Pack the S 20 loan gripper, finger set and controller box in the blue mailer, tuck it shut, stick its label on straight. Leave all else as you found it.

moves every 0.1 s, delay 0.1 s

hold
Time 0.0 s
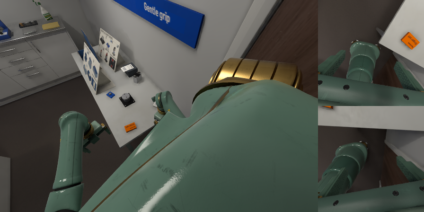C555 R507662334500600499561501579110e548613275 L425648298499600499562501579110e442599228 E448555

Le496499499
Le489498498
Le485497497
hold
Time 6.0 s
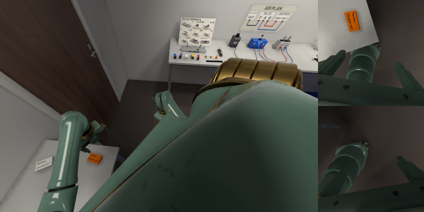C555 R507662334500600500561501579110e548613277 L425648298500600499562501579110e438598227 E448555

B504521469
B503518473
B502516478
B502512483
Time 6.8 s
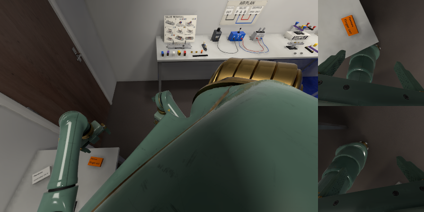C555 R508662334500600500561501579110e548613275 L425648298500600499562501579110e438598227 E448555

hold
hold
hold
hold
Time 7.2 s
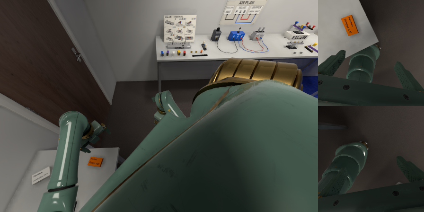C555 R507662334500600499561501579110e548613275 L425648298500600499562501579110e437598227 E448555

E513497
E540492
E574485
E606478
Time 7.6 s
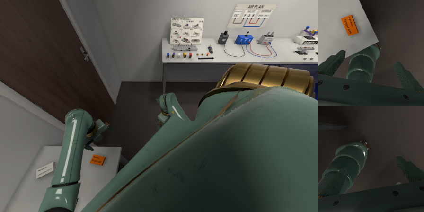C554 R516662333500600499568501573110e551613271 L431648304499600499568501573110e437599233 E453554

E627474
E634473
E624475
E600479
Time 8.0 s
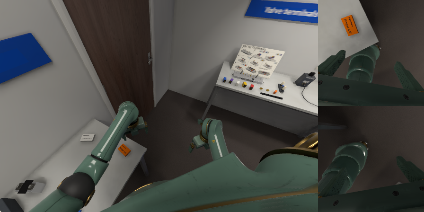C548 R564664311499600500596501529110e563615239 L475650329499600500596501529110e445601264 E483548

E565487
hold
hold
hold
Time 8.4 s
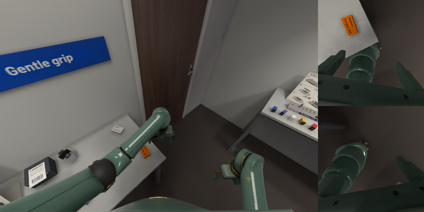C545 R584665289499600500600501501110e562616221 L503651331499600500600501501110e456602278 E500545

hold
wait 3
L499500501
L497499504500499501500e496496507
L493499510500498502500e491490516
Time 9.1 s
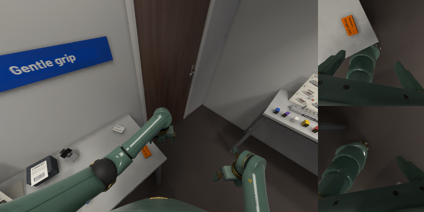C545 R584665289499600500600501501110e562616220 L504651332499600500600501500110e456602278 E500545

L487499518500495504500e487484523
L477498525500492505500e483478530
L465495532500488507500e477470534
L451490539501483508500e474463536
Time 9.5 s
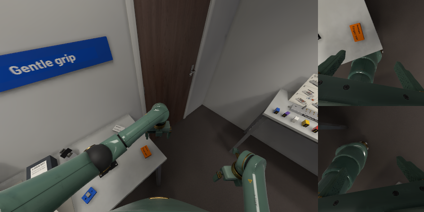C545 R584665289499600500600501501110e562616220 L496651340492600500599508509110e451595287 E500545

L438483546502477508500e471457535
L426474551504471507500e469451533
L418464554506467506500e470447528
L414454553509465505500e470446522
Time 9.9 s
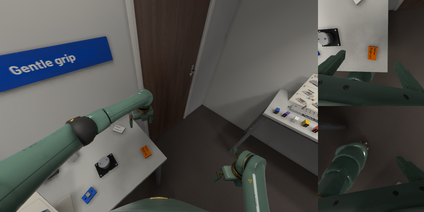C545 R584665289499600500600501501110e562616220 L468642360480598499587518545110e439577302 E500545

L416447547511464503500e472450515
L421444540512466501500e474454508
L432448531512471499500e477460505
L447457523511477499500e482469501
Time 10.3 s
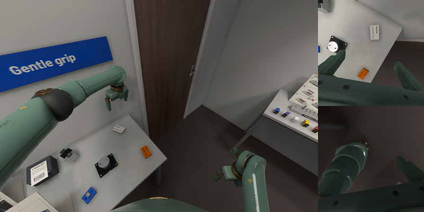C545 R584665289499600500600501501110e562616220 L434620379477597503552510585110e428556309 E500545

L464468515508484499500e489480500
L482483507504492499500e494490499
L495494502
hold
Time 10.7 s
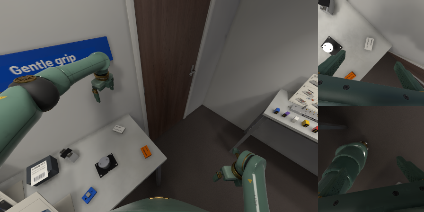C545 R584665289499600500600501501110e562616220 L421609385478597508534500594110e422546309 E500545

hold
hold
hold
R499499502500499499500
R498499506501498498500
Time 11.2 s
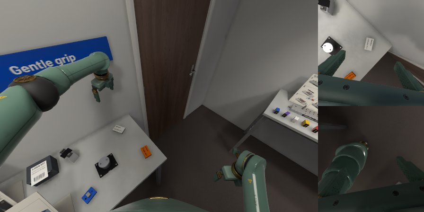C545 R584665289500600500600500501110e562616220 L421609385478597508535500594110e422546309 E500545

R497498512503496497500e501501504
R495497518504494495500e502501506
R493495524505492494500e501501509
R490493530507490492500e500501512
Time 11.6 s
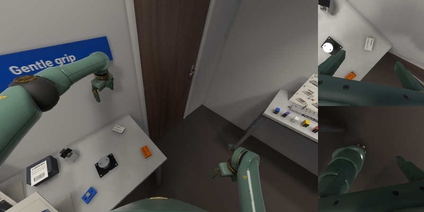C545 R582664295505600504600494508110e563616222 L421609385478597508535500594110e422546309 E500545

R488490535508488490500e500502513
R484486541510486489500e500502515
R480482547513484488500e500501517
R474477550515483487500e500500518
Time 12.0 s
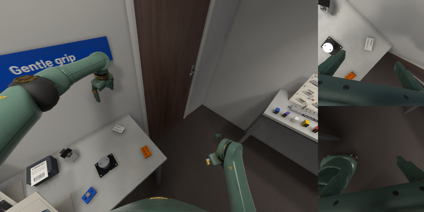C545 R576659311518596519594478524110e563617228 L421609385478597508535500594110e422546309 E500545

R468472553517481486500e501500520
R461465555519479484500e501500521
R452459554522478484500e501499522
R442452552525475484500e501498522
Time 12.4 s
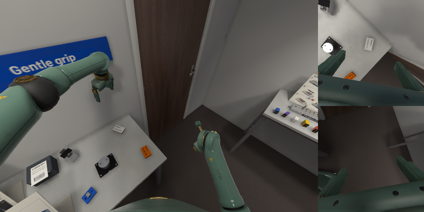C545 R562646334528582549577450540110e563617237 L421609385478597508535500594110e422546309 E500545

R432444550528471482500e502497525
R421435548531466478500e501496529
R414429543533462473500e499494532
R412428534534461468500e497492532
